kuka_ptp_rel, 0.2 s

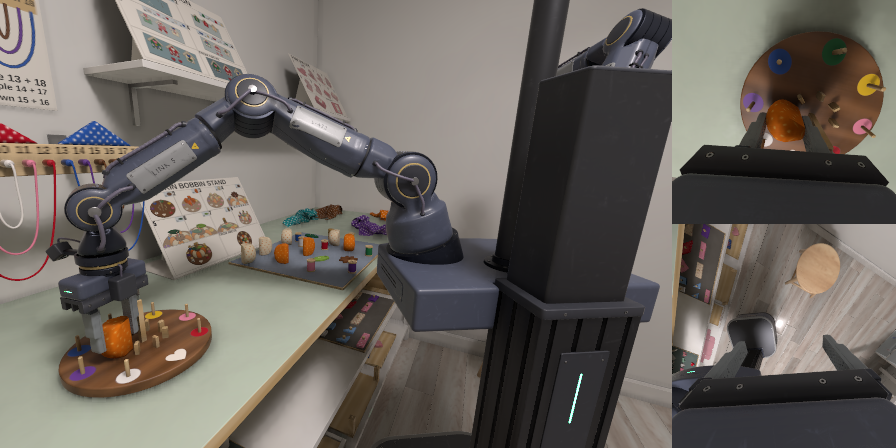R joints 9 7 -2 88 -20 82 -8, 407 -367 372, 0 0 -100, 0 -100 0, 110. L joints 89 47 -30 64 33 57 -54, -67 736 60, 0 -1 -100, 92 -39 0, 48. Torso joints 576. Base. Camera -573 421 378, 97 -12 -23, -11 -99 3

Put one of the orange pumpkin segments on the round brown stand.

L: PTP_REL {A1 0.04, A2 0.05, A3 0.00, A4 -0.11, A5 0.00, A6 0.06, A7 0.01}
L: GRIP(63.5)
